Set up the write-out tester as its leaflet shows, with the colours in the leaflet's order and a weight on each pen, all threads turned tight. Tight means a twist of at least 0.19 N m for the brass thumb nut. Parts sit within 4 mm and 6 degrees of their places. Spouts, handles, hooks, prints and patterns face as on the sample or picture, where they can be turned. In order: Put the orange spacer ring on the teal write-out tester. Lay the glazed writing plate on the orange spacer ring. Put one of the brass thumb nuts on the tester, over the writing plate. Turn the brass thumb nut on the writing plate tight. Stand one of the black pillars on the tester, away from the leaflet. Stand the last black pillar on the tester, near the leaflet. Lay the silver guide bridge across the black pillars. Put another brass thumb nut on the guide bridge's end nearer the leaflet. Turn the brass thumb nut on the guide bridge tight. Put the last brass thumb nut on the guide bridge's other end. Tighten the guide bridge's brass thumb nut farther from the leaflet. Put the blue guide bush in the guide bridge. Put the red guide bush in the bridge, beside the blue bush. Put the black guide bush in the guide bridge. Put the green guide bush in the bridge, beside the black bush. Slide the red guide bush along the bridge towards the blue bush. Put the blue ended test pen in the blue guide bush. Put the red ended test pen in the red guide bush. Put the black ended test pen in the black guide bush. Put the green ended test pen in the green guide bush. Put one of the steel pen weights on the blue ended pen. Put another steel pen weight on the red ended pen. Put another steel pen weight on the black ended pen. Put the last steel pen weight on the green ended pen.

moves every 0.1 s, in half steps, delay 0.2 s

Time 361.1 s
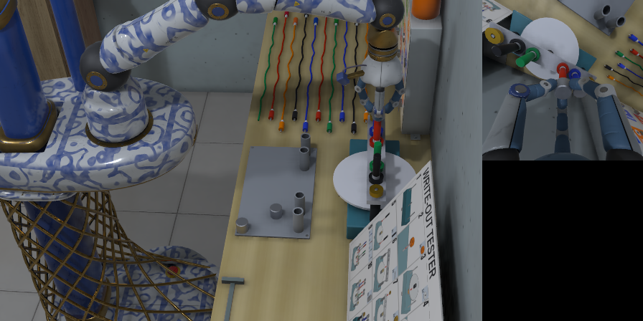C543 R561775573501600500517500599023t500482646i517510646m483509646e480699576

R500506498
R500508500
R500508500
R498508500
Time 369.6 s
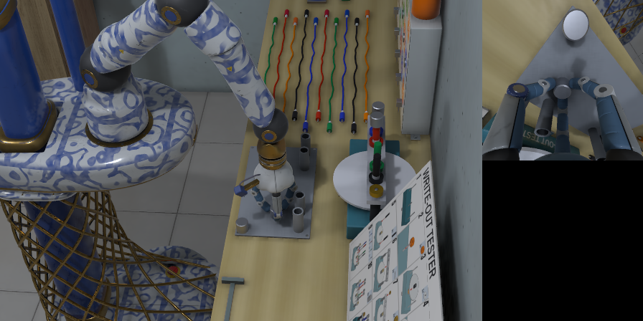C543 R502824549501600499491501600024t500479646i517510647m483510646e464690557

Rt500507497
Rm509494496
hold
hold
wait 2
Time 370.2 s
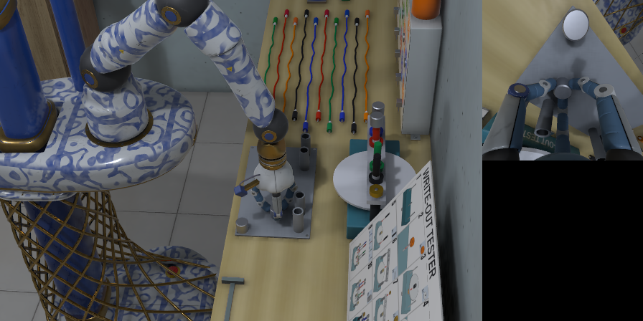C543 R502824549501600499491501600023t500480646i517510646m483510646e464690557

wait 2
R500486500
R502468500500502500500
R508440498500508500500
R516418499500514500500
R534408497500518500500t500508497i491494496m510493495
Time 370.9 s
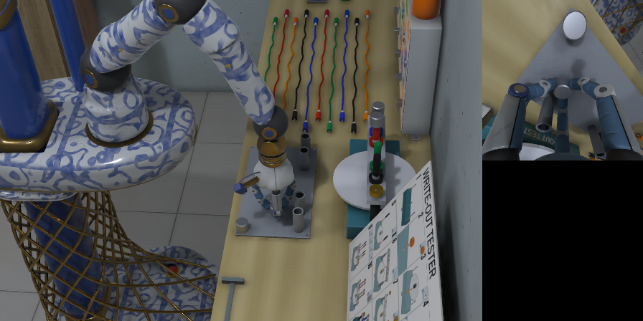C543 R502820549501600499492501600023t500480646i517510646m483510646e460686559

R550408496502522500500t500509496i489493495m512492494
R566414494502522500500t500510495i488492493m513492493
R576422492500522502500
R584428491500522502500
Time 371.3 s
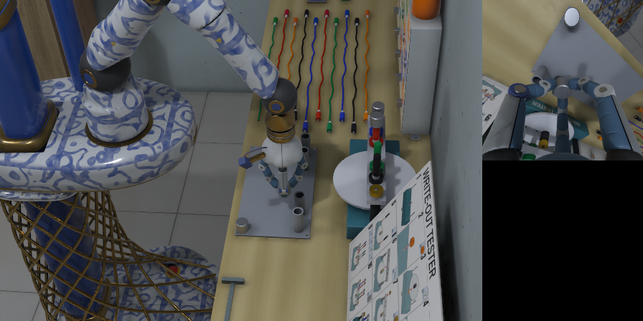C543 R511800549501600500507500600023t500480646i517509646m483510646e455680563

R588434492500524500500t500510496i488493494
R588438492500524498500
R590440491500522498500
R590446491500520500500
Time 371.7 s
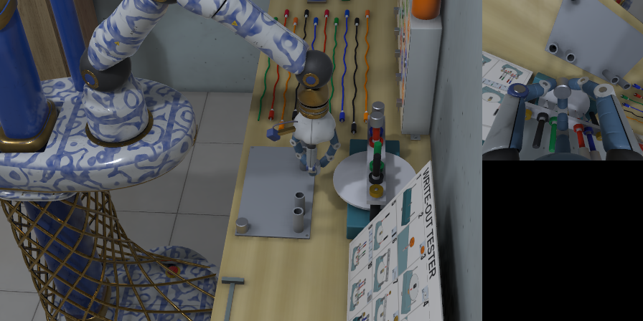C543 R529785547500600500524500597022t500480646i516509646m483510646e461683564

R588450490500520500500
R580460491500518498500
R566472492500516498500
R550490494500512498500
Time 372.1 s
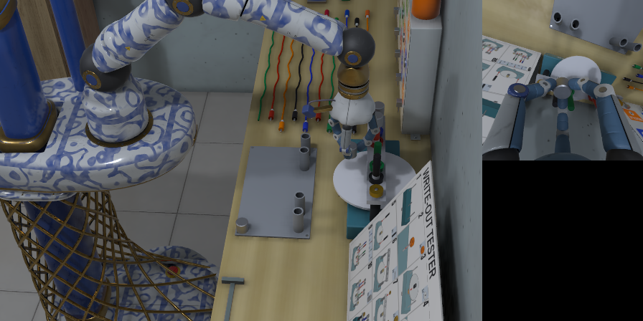C543 R547773545500600500538500592022t500480646i517509646m483510646e472694564

R534508497500508498500
R516516499
R506516499i488494494m512491493
R500510500
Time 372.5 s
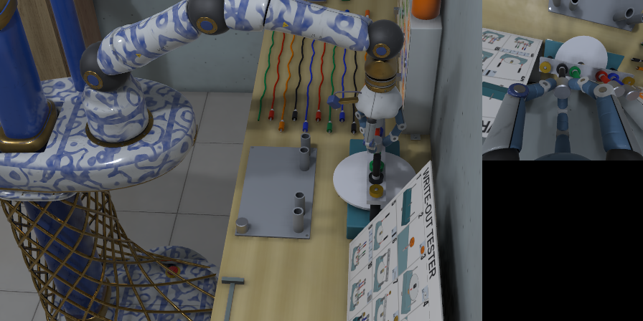C543 R557772545500600500545500589022t500480646i517509646m484510646e479702564

hold
R500500500
hold
R500500500
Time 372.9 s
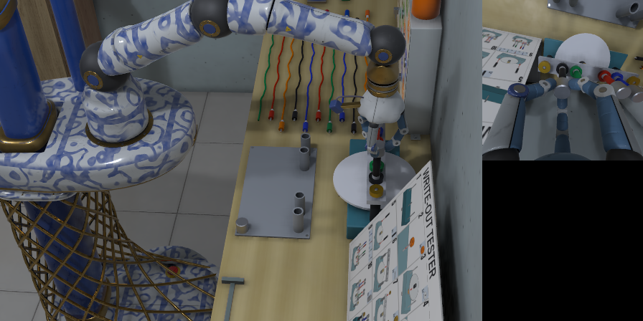C543 R557774545501600500545500589023t500480646i516510646m483509646e479702564

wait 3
R498504500
R498508500
R498508498
R500508498i489492494
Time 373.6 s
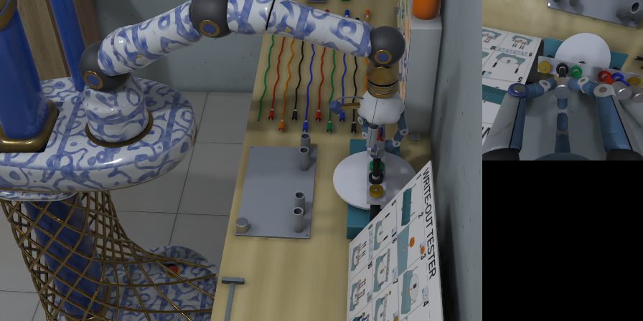C543 R557775545501600500545500589023t500480646i516510646m483509646e479702564

R500508500
R500508500
R500508500
R498510500
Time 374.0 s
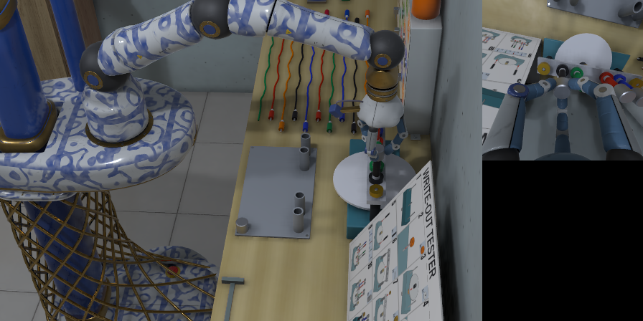C543 R557777544501600500545500589023t500480646i517509646m483509646e479702564

R498510502
R498508502
hold
hold
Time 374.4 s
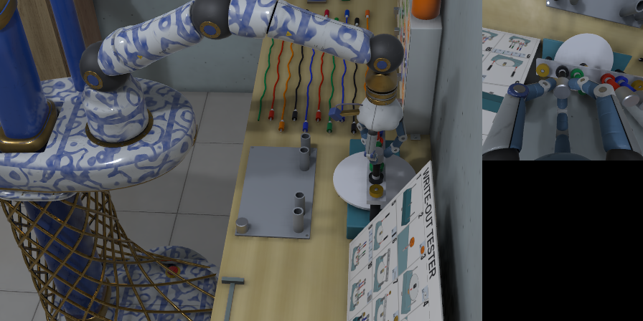C543 R557780545501600500545500589022t500480646i517509646m483509646e479702564

hold
Rt500506498i494497498m506496498
Rt500501500i499500500m501500500
Rt500499500i501500500m499500500
Rt500498500i501501500m499500500
Rt500498499i502501499m498501499
Rt500497500i502501500m498501500
Rt500495500i505503500m495503500
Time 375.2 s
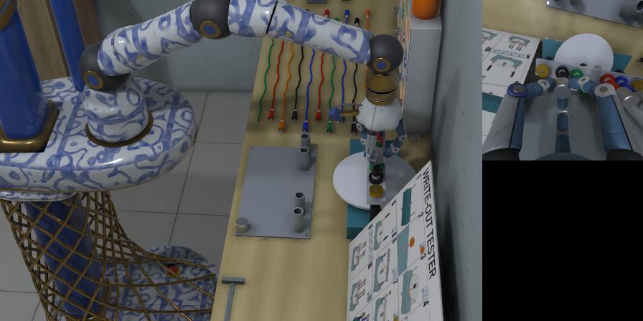C543 R557780545501600500545500589026t500478647i518510646m482510647e479702564

Rt500497500
Rt500498500
hold
hold
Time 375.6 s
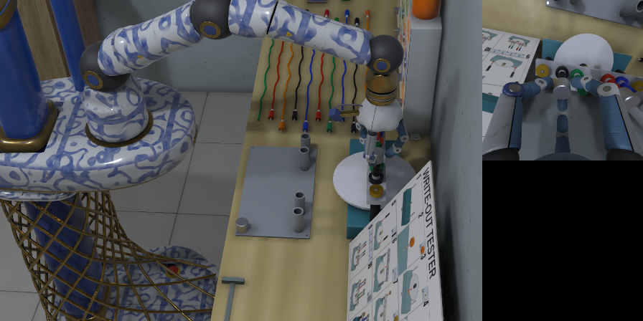C543 R557780545501600500545500589036t500474646i522512646m477512646e479702564

Rm500501500
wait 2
R500486498
R498472498t500498500i502502500m498501500
R492456500500502500500
R484450499
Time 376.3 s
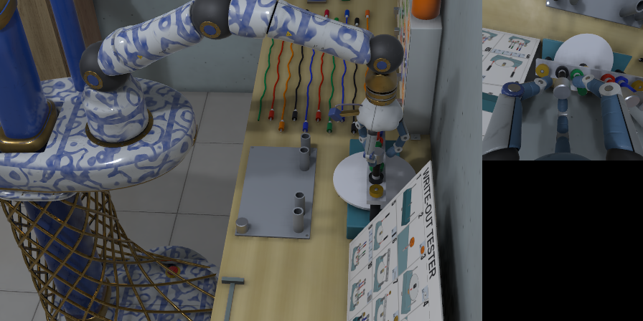C543 R557778544501600500545500589038t500473646i523513646m477514646e478702564

R461464498500504500500
R438488497500504500500
R419514495500506500500
R409534495500506502500
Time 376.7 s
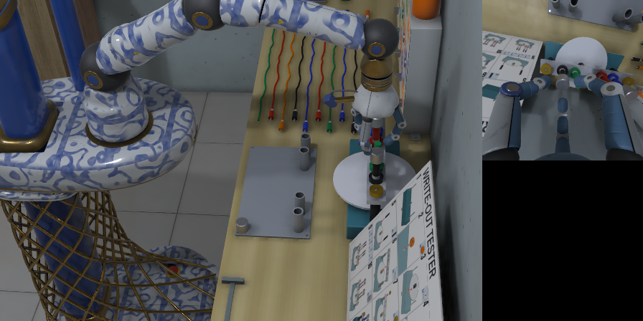C543 R551770544501600500547500588042t500471646i525515646m475515646e471692565

R407548495500506502500
R409554497500506502500
R411556496500506502500
R413558496500506500500
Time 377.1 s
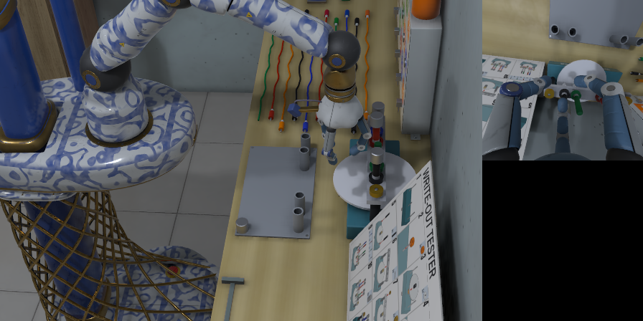C543 R532778543501600500551500586042t500471646i525515646m475515646e459682565

R413558496500506500500
R411558496500506502500
R411558496500506502500
R413560496500508500500
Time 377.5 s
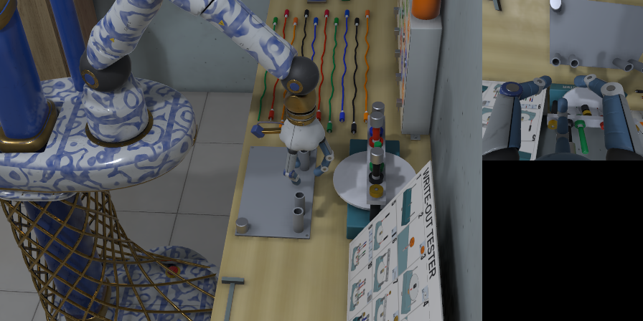C543 R513791542501600500555500584042t500471646i525515646m475515646e452678565

R415558495500506500500
R420556497500506502500
R430552496500506502500
R442548498
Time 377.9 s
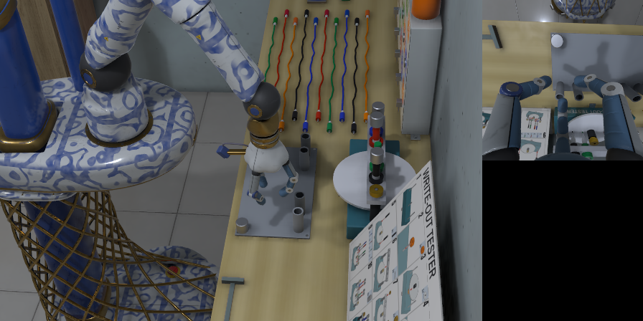C543 R495804541501600500559500581042t500471646i525515646m475515646e449677562

R459542498500504500500
R473536499
R485526499
R496518499
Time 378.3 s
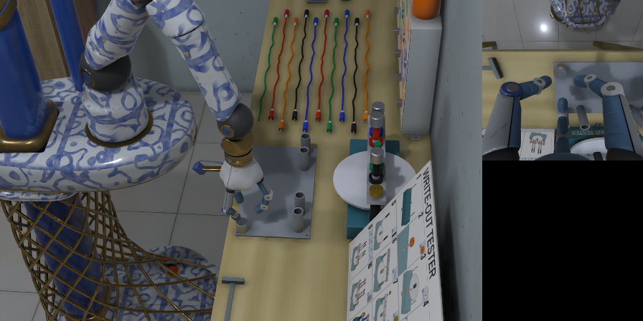C543 R484814540501600500562499579042t500471646i525515646m475515646e451680558

R500510500
hold
R500502500
hold
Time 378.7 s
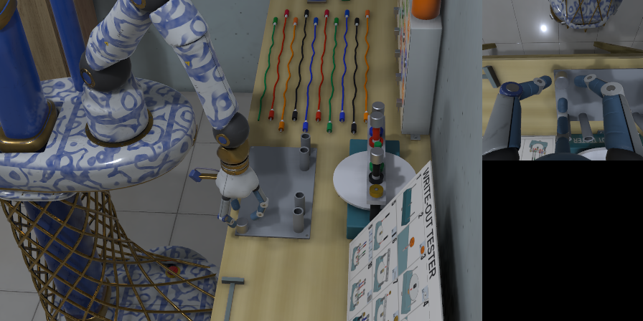C543 R482818540501600500562500579042t500471646i525515646m475515646e452681557

hold
hold
hold
R500504500
R500508498
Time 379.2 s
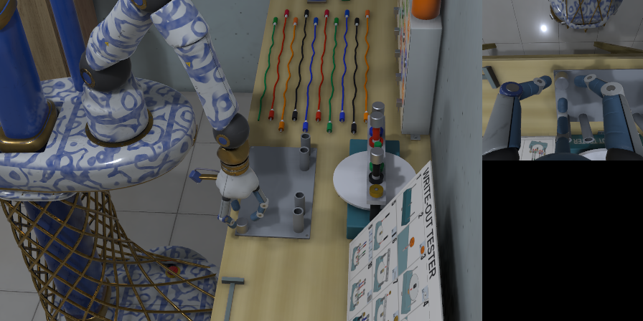C543 R483818540501600500562500579042t500471646i525515646m475515646e452681557

R500510498
R500510498
R500510500
R500510500
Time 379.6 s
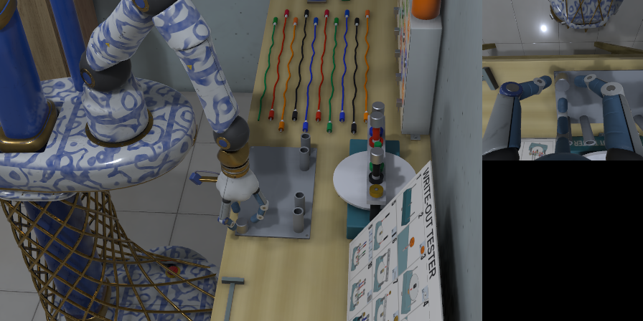C543 R482820540501600500562500579042t500471646i525515646m475515646e454683556

R500510500
R500508500
R500508500
R500510500
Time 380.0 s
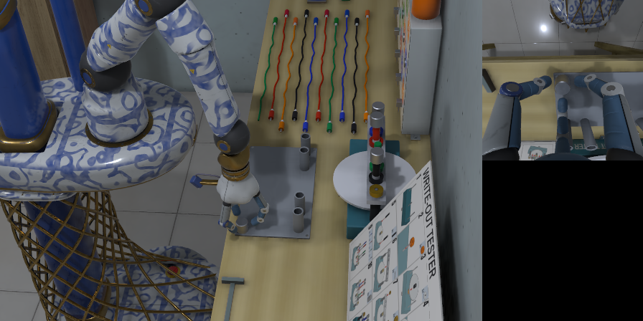C543 R483822540501600500562500579042t500471646i525515646m475515646e455684555

R500510500
R500510500
hold
hold
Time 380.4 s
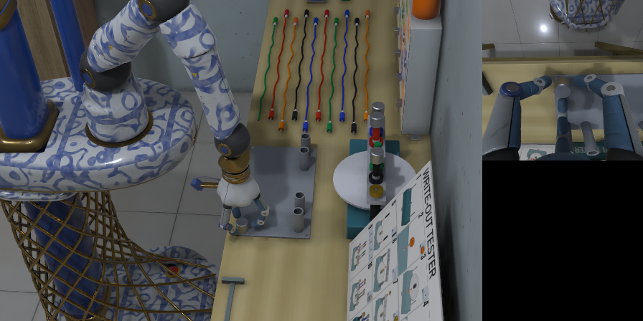C543 R483824540501600500562500579042t500471646i525515646m475515646e457686554

Rt500502500i498499500m502499500
Rt500504500i497498500m504498500
Rt500504500i497498500
Rt500504500i497498500m504497500
Rt500504500i497498500m504497500
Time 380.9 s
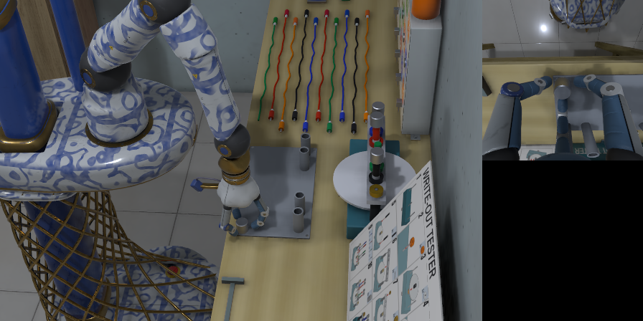C543 R483824540501600500562500579037t500474646i523514646m477513647e457686554

Rt500504500i497498500m504497500
Rt500504500i497498500m504498500
Rt500504500i496498500m504498500
Rt500499500m500500499
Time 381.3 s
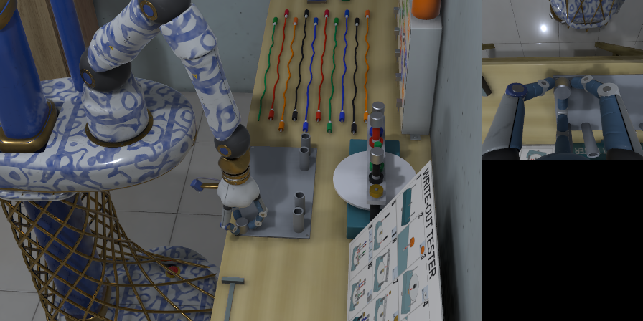C543 R483824540501600500562500579028t500479646i520512646m481511647e457686554

Ri499499500m499500499
Rt500505498i496498498m506496497
Rt500510496i491495495m512493495
Rt500507498i493496497m510495497
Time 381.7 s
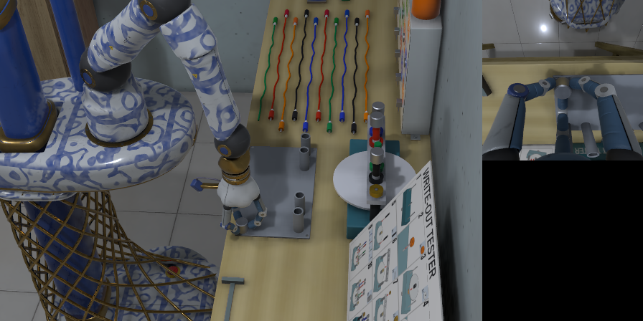C543 R483824540501600500562500579027t500478647i518510647m481511646e457686554

Rt500507497i492495496m510494496
Ri491495496
hold
hold
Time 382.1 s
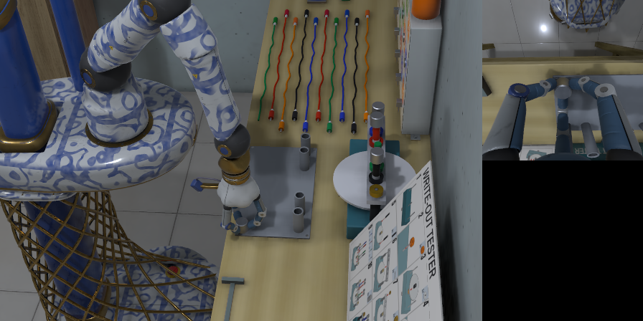C543 R483824540501600500562500579023t500481646i518510646m483510646e457686554

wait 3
R502488502
R509476502500502500500
R528460504500508500500
R546448507500512500500
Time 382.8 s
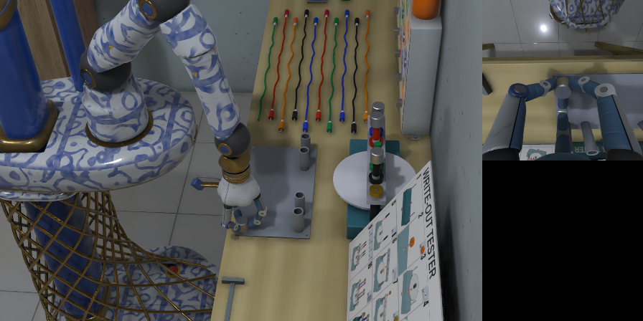C543 R483822540501600500562500578023t500481646i517510646m483510646e456684555

R566440511500514500500t500508497i490495495m511493494
R576436513500514500500t500509496i488495494m513492493
R583434513500516500500t500511496i487494494m514491493
R583434513500516500500e512494536
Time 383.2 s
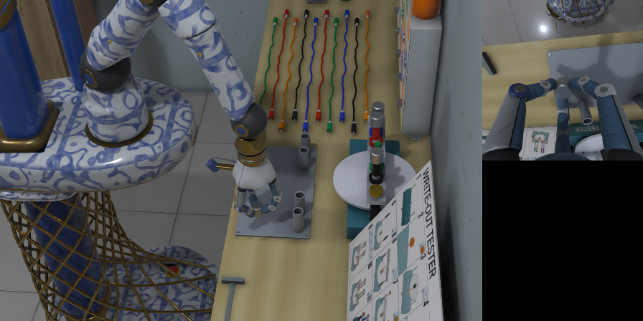C543 R496810542501600500569500572023t500481646i517510646m484510646e455680562

R583436515500516500500
R583436515500516500500m514491492
R583436513500516500500
R583436513500516500500
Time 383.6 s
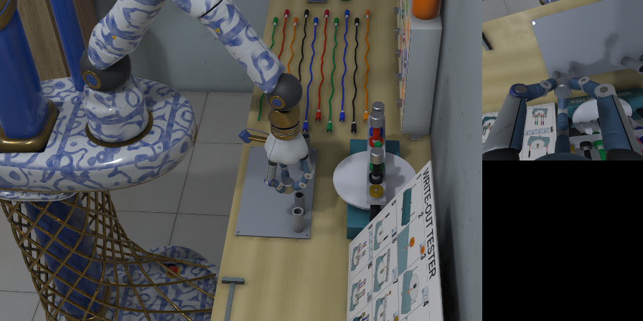C543 R514795546500600499578500563023t500481646i517510646m483510646e457679569

R583436513500516498500
R583436513500516498500
R583438513500516500500
R585442515500516500500
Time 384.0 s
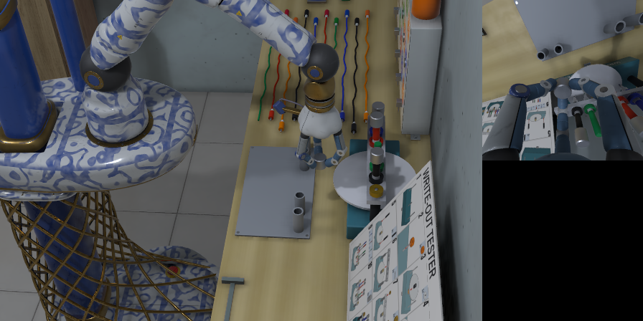C543 R531781549500600499585500553022t500481646i517510646m484510646e463682572

R585448515500516498500
R580454512500514498500
R570470512500512498500
R559488510500510498500
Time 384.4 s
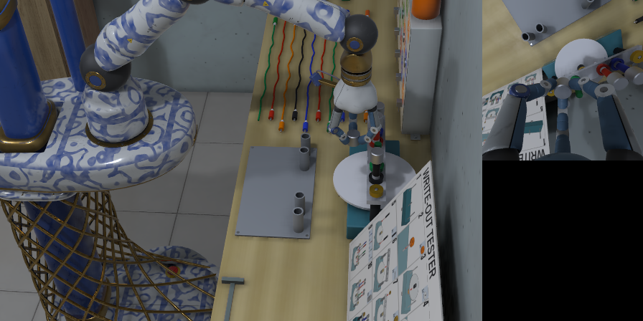C543 R549770552500600499590500543022t500481646i517510646m484510646e473691573

R540512506500508498500
R523528501502506498500
R508528500
R502518502
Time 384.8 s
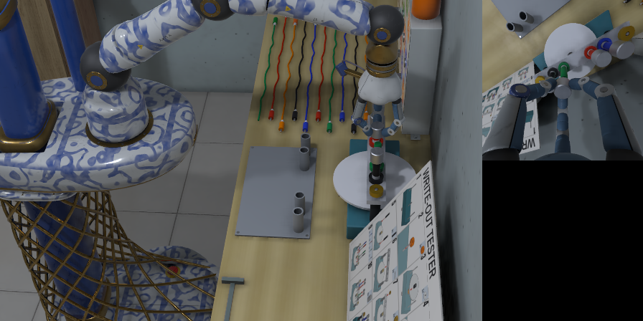C543 R558772554500600500593500537022t500481646i517510646m484510646e480699573

R500510500
R500506500
hold
hold
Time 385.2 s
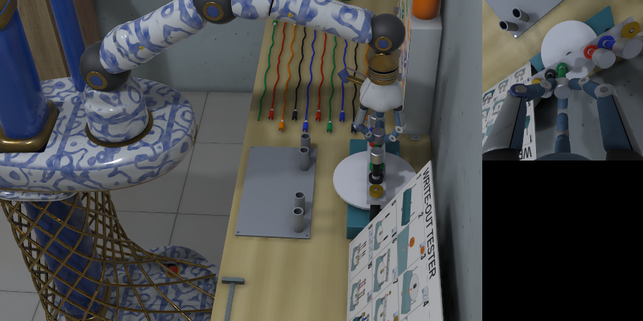C543 R559774554501600500593499537022t500481646i517510646m484510646e480700573

hold
R500500498
R498502498
R498504498
R498506500
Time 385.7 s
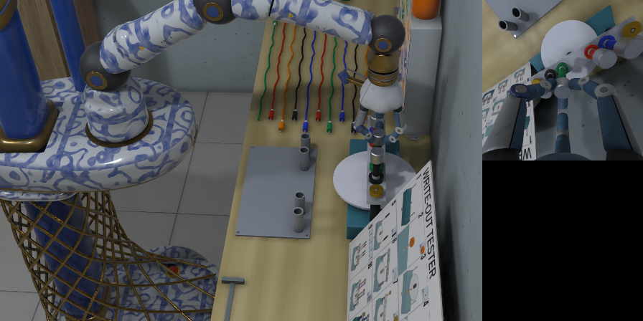C543 R559775553501600500593499537022t500481646i517510646m484510646e480700573

R500508500t501511495i488494495m515492492
R500508500
R500508500
R500508500
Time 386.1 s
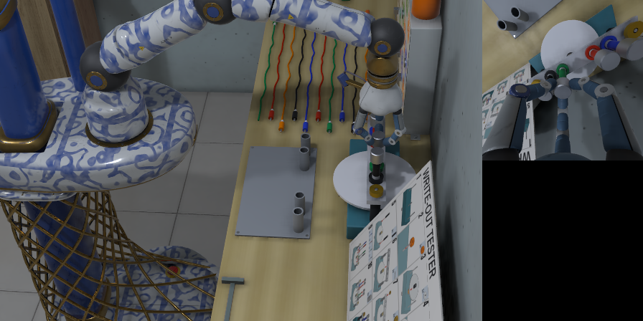C543 R558777553501600500593499537023t500481646i517510646m484510646e480700573

R500510500
R498510500
R498508500
R498506502
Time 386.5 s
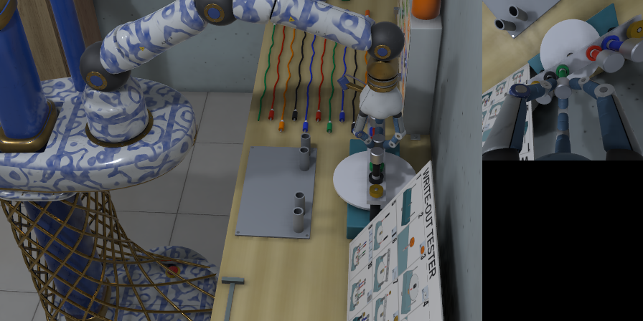C543 R558779553501600500593499537023t500481646i517510646m484511646e481701573

R500506502
R500500500
hold
hold
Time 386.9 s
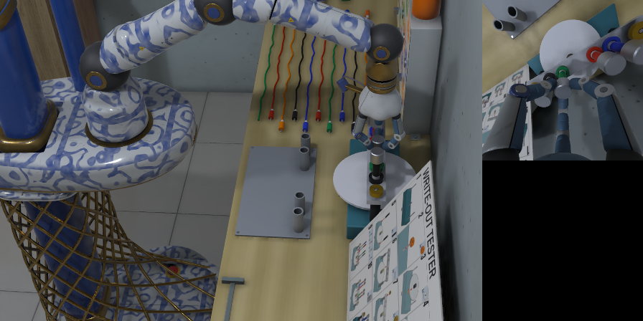C543 R558779554501600500593499537022t500482646i518510646m484511646e481701573

hold
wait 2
Rt501509496m513491493
Rt500504498i494497498m506495497
Rt500499500i500500501m501500500
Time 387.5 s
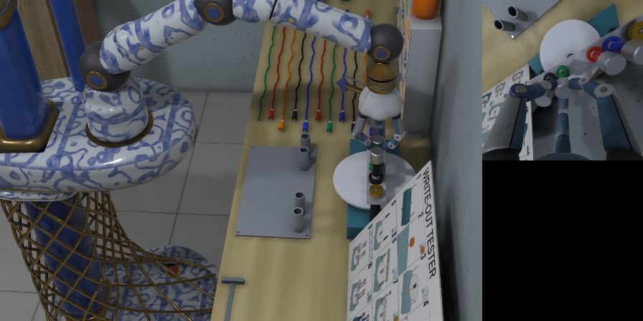C543 R558779554501600500593499537022t500482646i518510646m484511646e481701573

Ri501501500m499501500
Rt500499500i501501500m499501500
Rt500498500i502501500m498501500
Rt500497500i503502500m498501500
Rt500494500i505503500m495502500
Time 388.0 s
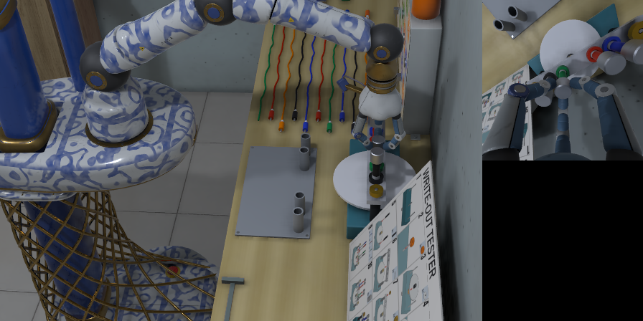C543 R558780554501600500593499537027t500479646i519511647m482512647e481701573

Ri503502500
hold
hold
Rm499500500
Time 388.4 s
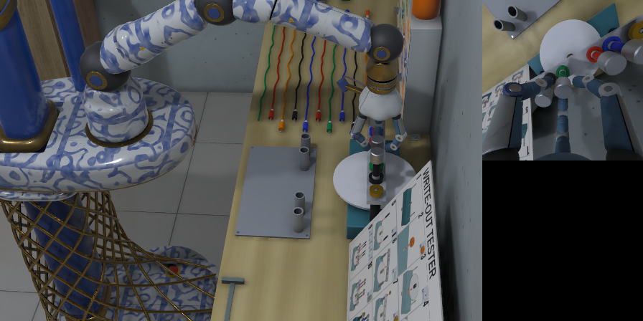C543 R558780554501600500593499537038t500473646i523513647m477514647e481701573

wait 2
R500484500
R500468500500498500500t500497500i502501500m497501500
R499454504500488500500t500492500i507504500m493504500
R500448510500478500500t500489500i509505500m491505500
R501442516500470500500t500492500
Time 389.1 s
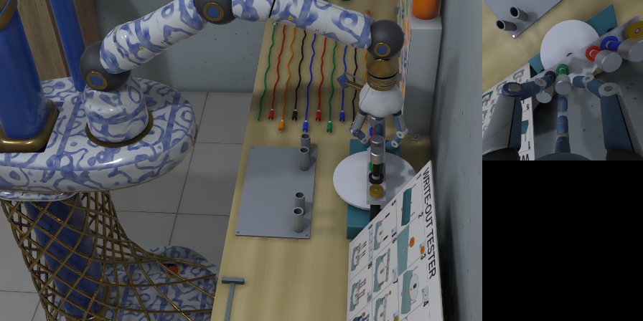C543 R558775554501600500592499538040t500472646i524514647m475514647e480699573

R500442520498464502500
R501442524500462502500
R501444526500464500500
R501446522500466500500
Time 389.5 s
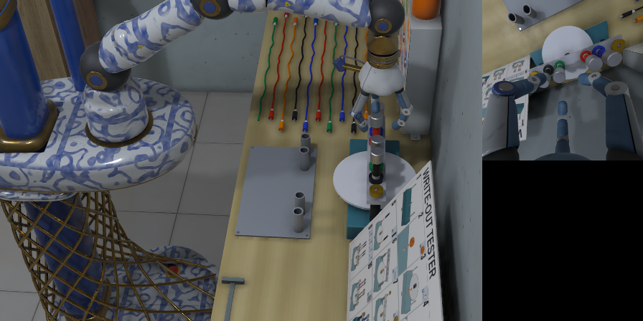C543 R558763557501600499581500559059t500462647i532518647m468519647e479697574

R501452522500470500500
R502468518500478500500
R501484512500484500500
R499494506
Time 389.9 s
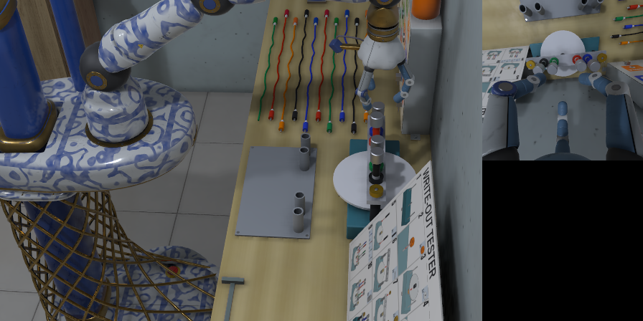C543 R558752562501600500565500576059t500462647i532519647m467519647e478696576

hold
hold
hold
hold
hold
